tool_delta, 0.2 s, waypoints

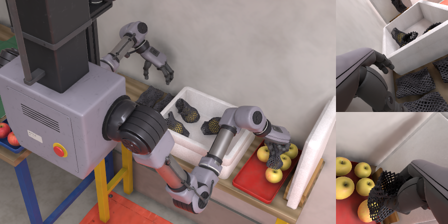R 422 1223 1111, 15 98 -9, 96 -12 26, 4, tips 14 36 125, 21 55 126, 5 55 125, -11 41 64, -27 38 58. L -2 1242 1514, 10 99 -4, -93 10 35, 82, tips 15 2 124, 25 -95 125, 5 -95 125, -11 -40 66, -27 -37 60. Base. Camera 1376, 2 69 73, 100 -3 0

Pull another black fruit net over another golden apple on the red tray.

R500500500500500500496t501503499i500498499m500499499r500500500l500500499 L487522509495485512500t500500499i500500500m500500500r500500500l500500499 B500500500
